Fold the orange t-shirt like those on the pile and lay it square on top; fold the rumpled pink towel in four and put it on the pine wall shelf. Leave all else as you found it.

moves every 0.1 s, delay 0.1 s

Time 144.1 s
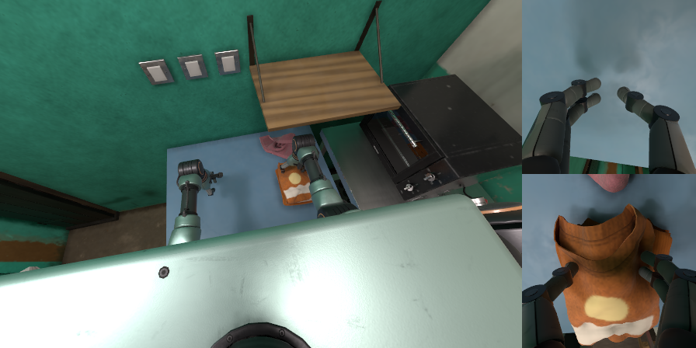C564 R544698356499600504598500518083t500450645i512549646m488549647e558623277 L446698335506599515517514403021t500520645i512481647m488481647e453625248 E490564

hold
hold
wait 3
R500500499
R500501499
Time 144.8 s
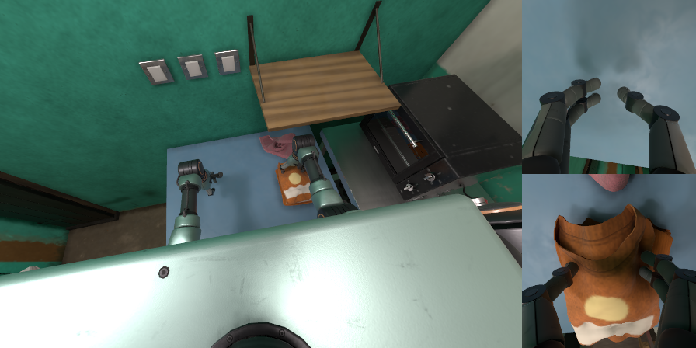C564 R544698356499600504598500518083t500450645i512549646m488549647e558623277 L446698335506599515517514403021t500520645i512481647m488481647e453625248 E490564

R500501499
R500501499
R500501499
R500501499
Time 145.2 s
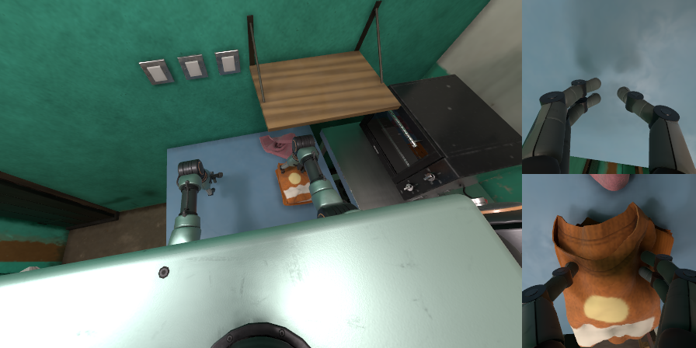C564 R544699356499600504598500518083t500450645i512549646m488549647e558623277 L446698335506599515517514403021t500520645i512481647m488481647e453625248 E490564

hold
R500501499
hold
R500501499
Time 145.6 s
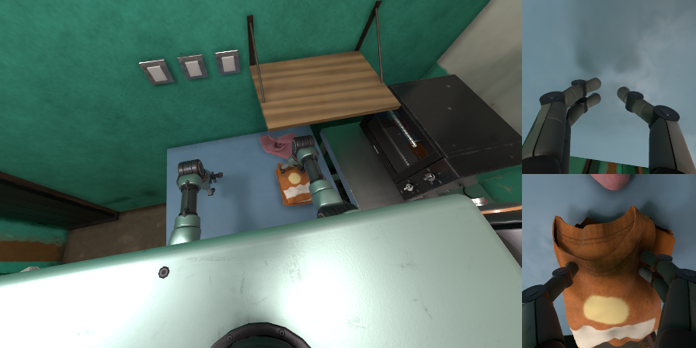C564 R544699356499600504598500518083t500450645i512549646m488549647e558623277 L446698335506599515517514403021t500520645i512481647m488481647e453625248 E490564

hold
R500500499
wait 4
R501501499t500491500i500508500m500508500
R501502499t500480499i500516500m500516500
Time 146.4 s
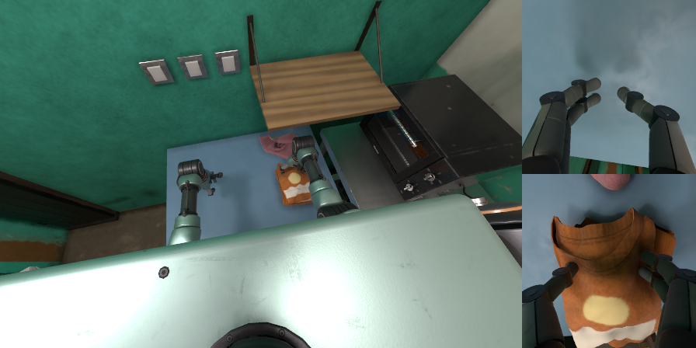C564 R544700356499600504598500518083t500449645i512550646m488549647e558623278 L446698335506599515517514403021t500520645i512481647m488481647e453625248 E490564

R502501500t500480498m500516499
R503501499t500483498
R504500499m500506499
R504500498t500499500m500501500
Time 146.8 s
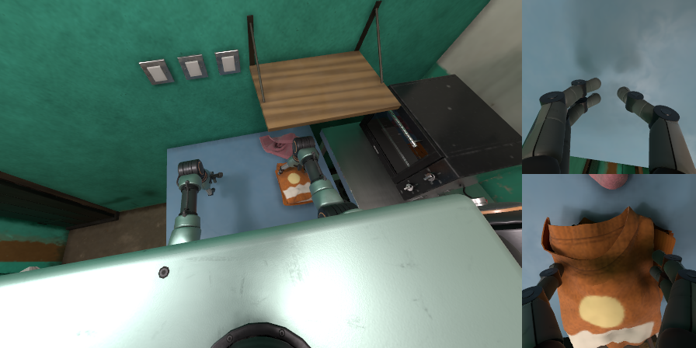C564 R545701356499600504598500518120t500428644i512565647m488565646e559623278 L446698335506599515517514403021t500520645i512481647m488481647e453625248 E490564

R504499499t500506501
R504500499t500507502
R504500499
R504500498
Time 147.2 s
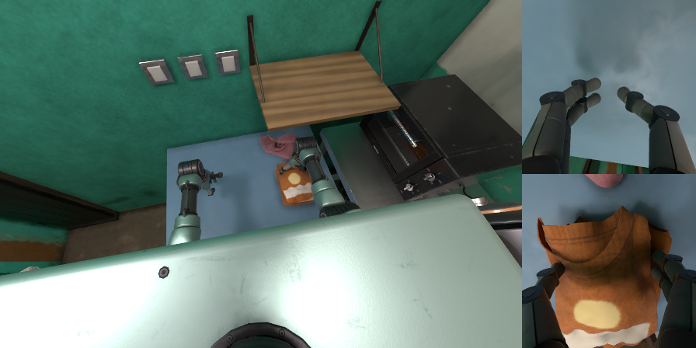C564 R546701356499600504598500518117t500432645i512565647m488566646e560623278 L446698335506599515517514403021t500520645i512481647m488481647e453625248 E490564

R503500498
R502500498t500501500
R502500498
R502500498t500502500
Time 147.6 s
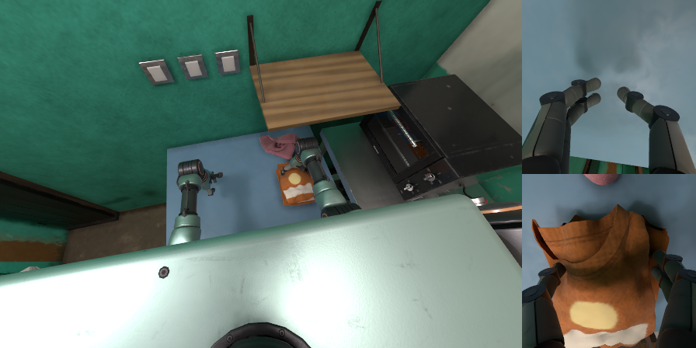C564 R548702356499600504598500518116t500433645i512565647m488566646e561623277 L446698335506599515517514403021t500520645i512481647m488481647e453625248 E490564

hold
R501500499
hold
R500500499
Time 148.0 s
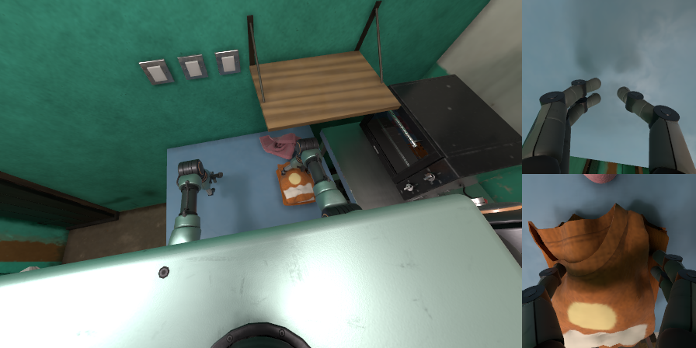C564 R548702356499600504598500518115t500434645i512565647m488566646e561623277 L446698335506599515517514403021t500520645i512481647m488481647e453625248 E490564

hold
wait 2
R500487499
R500476499
R501476499501501500500t500499500
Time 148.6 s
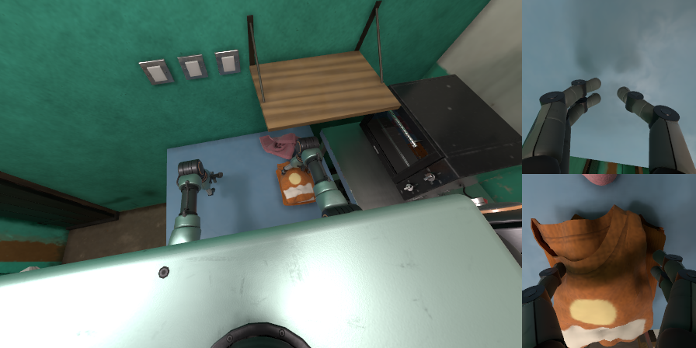C564 R548699356499600504598500518114t500434645i512565647m488566646e561624277 L446698335506599515517514403021t500520645i512481647m488481647e453625248 E490564

R502482498501502501500
R502489498499504502500
R503494499498507502500
R505497500498509502500
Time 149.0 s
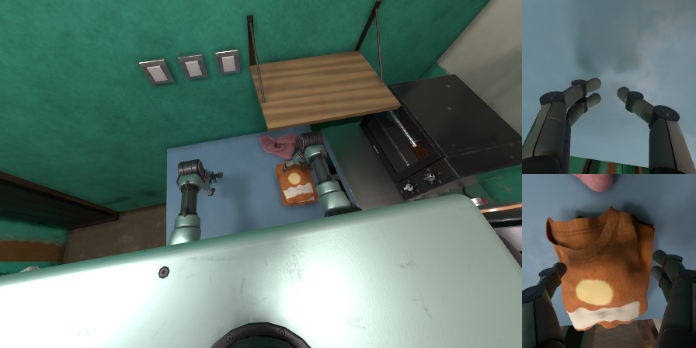C563 R549692356498600504599502513115t500433645i512565647m488566646e563624275 L446698335506599515517514403021t500520645i512481647m488481647e453625248 E490564

R506497500498510503500
R508497499498511503500
R511497498498512503500
R513498498497512503500
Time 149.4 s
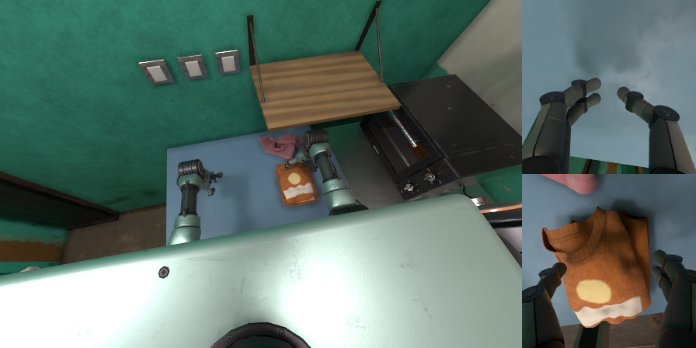C564 R552691356494600501600506497116t500433645i512565647m488566646e567624276 L446698335506599515517514403021t500520645i512481647m488481647e453625248 E490564

R515498498497512504500
R515498499497513504500
R516498499497514503500
R516498499497514503500
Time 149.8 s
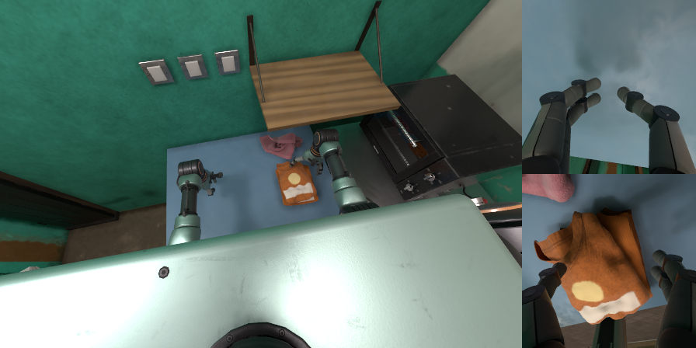C564 R558691355489599498597511477116t500433645i512565647m488566646e573623278 L446698335506599515517514403021t500520645i512481647m488481647e453625248 E490564

R516499498497514504500
R515499497497514504500
R514499497497513504500
R513500498496513504500
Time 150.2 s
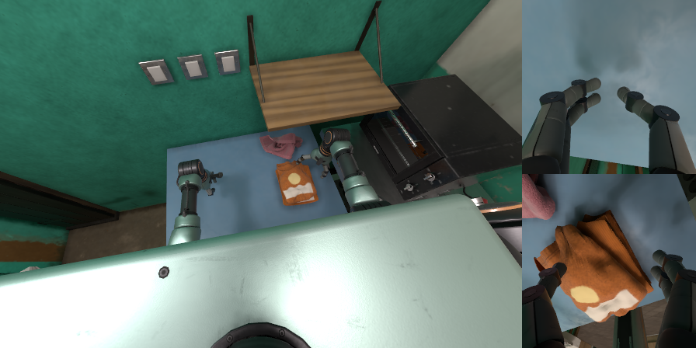C564 R565691355483598497589514457116t500433645i512565647m488566646e581621278 L446698335506599515517514403021t500520645i512481647m488481647e453625248 E490564

R513501498496513504500
R511501498496513504500
R511501497496512503500
R511501498496511503500
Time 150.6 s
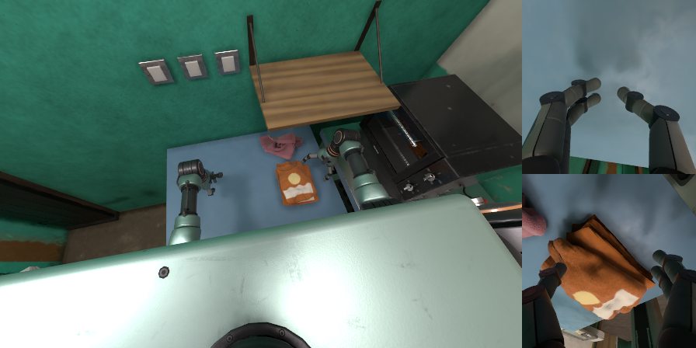C564 R570692354476597494578516439116t500433645i512565647m488566646e586619279 L446698335506599515517514403021t500520645i512481647m488481647e453625248 E490564

R511502497496511503500
R510502497496511503500
R509502497497510503500
R508502498497510503500
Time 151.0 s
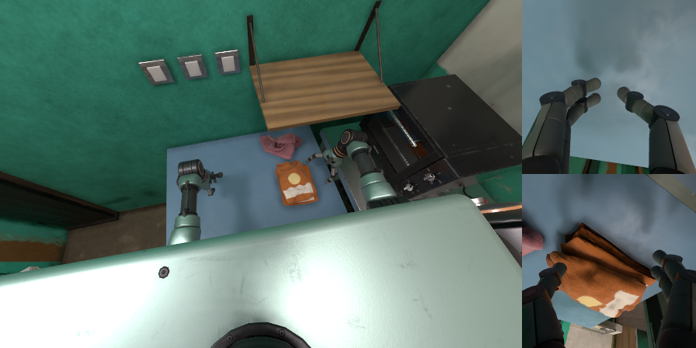C564 R575693354470595493566515426116t500433645i512565647m488566646e590617280 L446698335506599515517514403021t500520645i512481647m488481647e453625248 E490564

R507502497497509503500
R507502497497508502500
R507502497498508502500
R507502498498508502500
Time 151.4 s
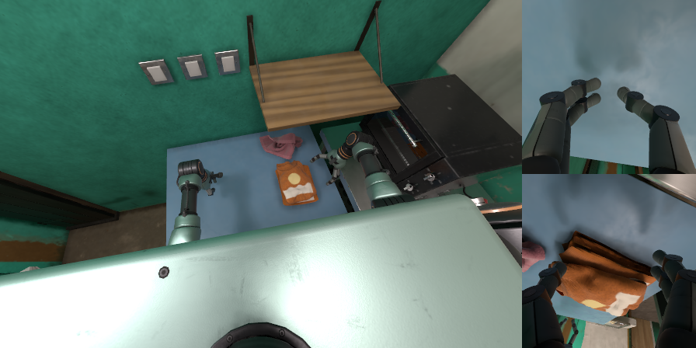C564 R578694353466594493555514418116t500433645i512565647m488566646e593616281 L446698335506599515517514403021t500520645i512481647m488481647e453625248 E490564

R506502498498507502500
R503500498499504501500
hold
R499499499500500500500
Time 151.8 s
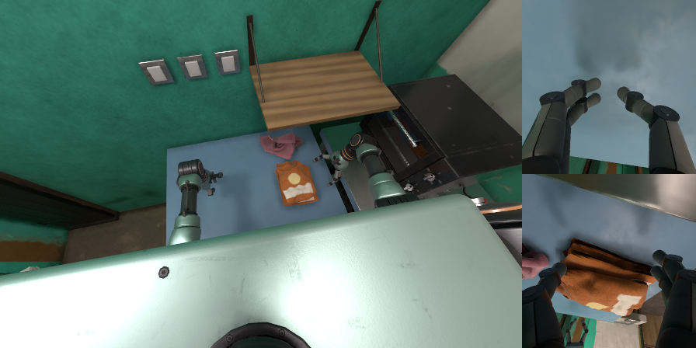C564 R580695353463593494548513413116t500433645i512565647m488566646e595615281 L446698335506599515517514403021t500520645i512481647m488481647e453625248 E490564

R499499499
hold
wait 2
R496495496503495501500t500509500i500491500m500491500 L501499498501500499500t500508500i500492500m500492500
R493491494506490501500t500513500i500488500m500487500 L502498498501500498500t500511500i500489500m500489500
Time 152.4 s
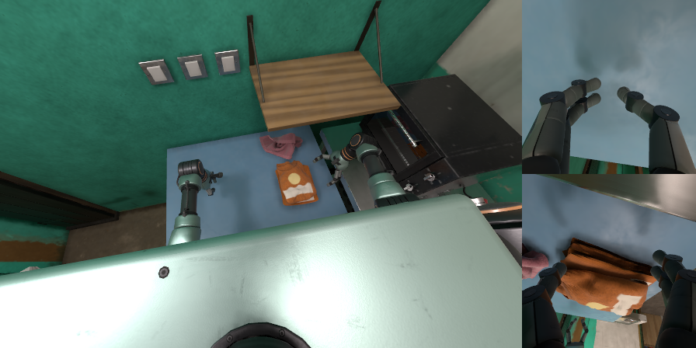C564 R580695353463593493548513413116t500433645i512565647m488566646e595615281 L446698335506599515517514403021t500520645i512481647m488481647e453625248 E490564

R493490493506487502500i500488500m500488500 L503497498501500498500
R492490494506487502500t500507500i500488500m500488500 L503497498501499498500
R492491495507487502500t500504500i500488500m500487500 L503498498501499498500
R492491494507487502500t500504500i500488500m500487500 L502497499501500498500
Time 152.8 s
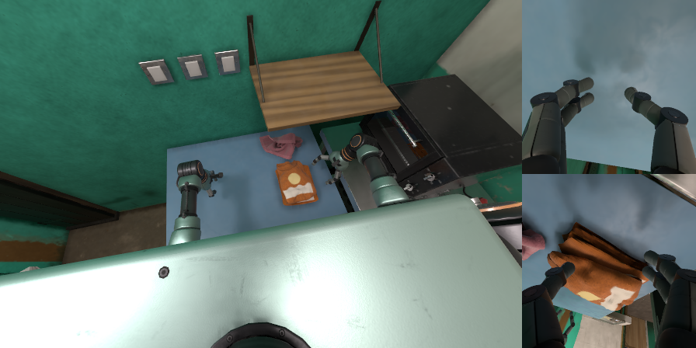C563 R577692351462592495561521424090t500445645i512552647m488553646e596616277 L447697334509598517518515403042t500530645i512471647m488471647e453625247 E490564

R491492494507487502500t500506500i500488500m500488500 L503497499501500498500
R490492494507487502500t500508500i500488500m500488500 L503498498502500498500
R490493494507487502500t500509500i500488500m500489500 L503498497502500498500
R489494494507486502500t500509500i500495500m500495500 L503497498501499498500
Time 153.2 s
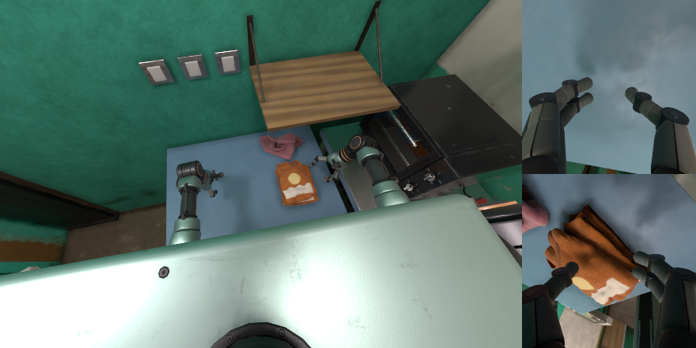C564 R573688349460591497574531440070t500451646i512538647m488538646e598616273 L449697334512598519519516403043t500531645i512471647m488471647e454625246 E490564

R489496494507486502500t500509500i500495500m500495500 L503497499501499497500
R488497495508486502500t500512500 L503498498501500497500
R487497495508486501500t500502500i500497500 L503498498501500498500
R487497494508485501500t500509498i500490498m500490498 L503497498502500498500
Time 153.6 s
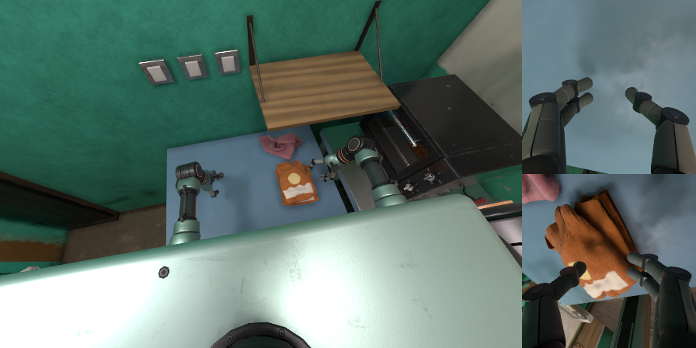C564 R569687347458591498584539461052t500462646i512531647m488531647e598617270 L450696334515597520520517404043t500531645i512470647m488471647e453626244 E490564

R487498494508485501500t500504500i500499500m500499500 L504497498502500497500
R486498494509485501500t500510498i500495499m500495499 L503497498501499497500
R484498494509484501500t500501501i500504501m500504501 L503497498501499498500
R484498494509484501500 L504497498502500498500
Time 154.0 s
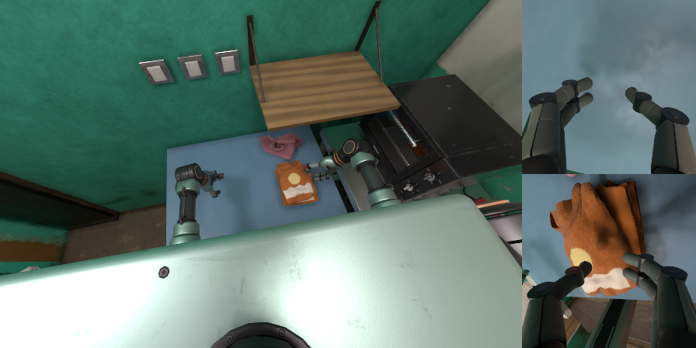C564 R563686345456590500589543487040t500469645i512527646m488527646e596619266 L452695334518596522522518404043t500531645i512470647m488471647e454626243 E490564

R484498494509484501500 L504497498502500497500
R484498493509484501500 L504497498501500497500
R483498493509484501500 L504498498501500497500
R483498494509484501500 L504498498502499497500
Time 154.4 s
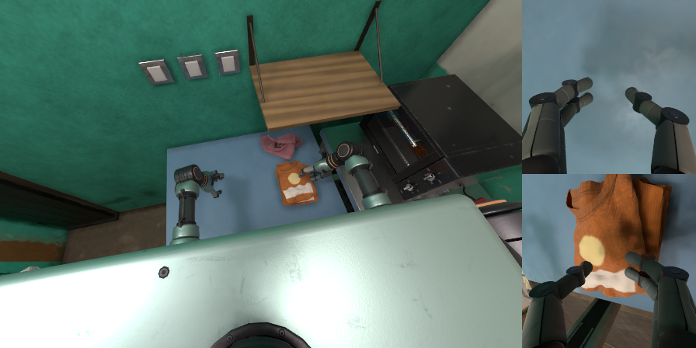C564 R556686342455589501588545515043t500469646i512529647m488529647e593620263 L454694333522595524523520405043t500531645i512470647m488471647e454626241 E490564

R483498494509483501500 L504497497502499497500
R483499493509483501500 L504497498
R483499494510484501500 L504497499501500498500
R482499495510483501500 L504497498502500497500
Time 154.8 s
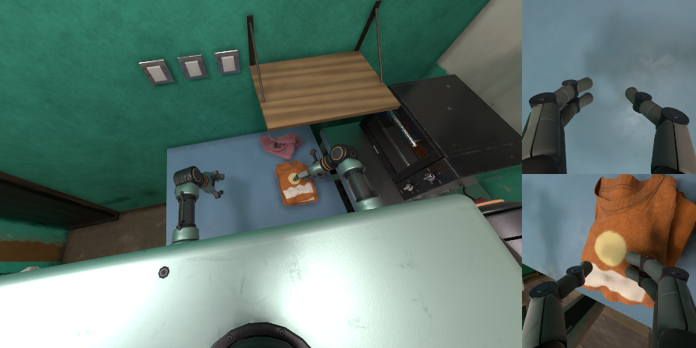C563 R549685340453588502580542542044t500469646i512529647m488529647e589622261 L456693333525593527524521405043t500531645i512470647m488471647e454626240 E490564

R482499496510483501500 L504497497502500497500
R483499497510484501500 L504497498501499497500
R482500497510484501500 L504497498502499497500
R482500498510485500500 L504497498502500497500
